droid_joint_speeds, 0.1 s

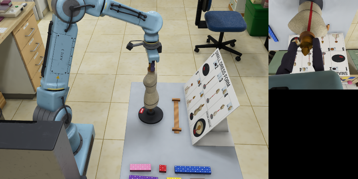R joints 22 23 -40 101 -4 73 -8, 349 -366 320, -1 0 -100, 98 18 -1, 34. Torso joints 540. Base. Camera -571 -374 971, 75 7 -66, 7 -100 -3

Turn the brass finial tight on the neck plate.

[0.36, -0.13, 0.49, 0.05, -0.19, -0.01, -1.72, 0.52, 0.000, 0.000, 0.000, 0.00]
